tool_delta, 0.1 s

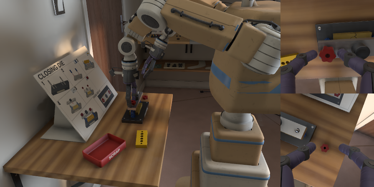R 5 386 1042, -49 87 -8, -15 0 99, 40, tips 0 -28 146, 0 28 146. L -51 431 838, 1 100 -1, 22 0 98, 35, tips 0 26 146, 0 -26 147. Base. Camera 1301, -2 43 90, 100 4 0

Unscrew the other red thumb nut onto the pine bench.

R500500500500500500499t500500500i500501500 L500500500500501558499t500500500i500500500 B500500500
